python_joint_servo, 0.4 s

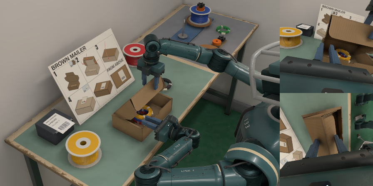R joints 102 1 -77 41 88 -108 131, 581 -43 178, 0 0 -100, -100 -1 0, 48. L joints 84 38 -105 132 -11 -95 101, 502 109 123, 100 0 -7, 0 -100 0, 18. Torso joints 253. Base. Camera -46 990 1121, 43 -65 -63, -83 -56 1
right.servo_j([1.776, 0.022, -1.342, 0.720, 1.535, -1.877, 2.282])
right.gripper.move(0.048)
left.servo_j([1.474, 0.660, -1.835, 2.296, -0.188, -1.653, 1.769])
left.gripper.move(0.018)
torso.move(0.253)
base.move(0.000, 0.000, 0.000)

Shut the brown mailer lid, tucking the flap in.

right.servo_j([1.754, 0.093, -1.342, 0.893, 1.513, -1.834, 2.372])
right.gripper.move(0.047)
left.servo_j([1.485, 0.741, -1.834, 2.331, -0.194, -1.607, 1.758])
left.gripper.move(0.028)
